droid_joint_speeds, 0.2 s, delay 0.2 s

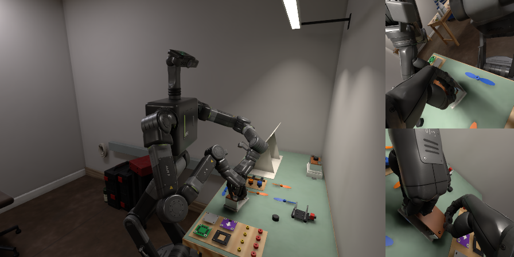R joints 23 26 -56 133 0 -107 65, 332 -92 923, 0 0 -100, 99 -11 0, 15, tips 14 30 124, 23 58 124, 8 62 125, -10 42 56, -22 42 51. L joints 68 30 -87 100 103 -66 -65, 330 17 923, 0 0 -100, 59 81 0, 14, tips 14 -31 124, 25 -60 125, 5 -59 125, -10 -43 56, -22 -41 51. Torso joints 380. Base. Camera 437 -945 1463, -34 91 -25, 94 35 0

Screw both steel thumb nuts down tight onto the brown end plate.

[0.02, -0.09, -0.02, -0.06, -0.10, -0.17, 0.18, 1.00, 0.000, 0.000, 0.000, 0.000, 0.000, 0.000, 0.000, 0.000, 0.000, 0.002, 0.007, -0.007, 0.000, 0.000, 0.000, 0.00, 0.00, 0.00, 0.00, 0.00, 0.00, 0.00, 1.00, 0.000, 0.000, 0.000, 0.000, 0.000, 0.000, 0.000, 0.000, 0.000, 0.000, 0.000, 0.000, 0.000, 0.000, 0.000, 0.000, 0.000, 0.000, 0.00]
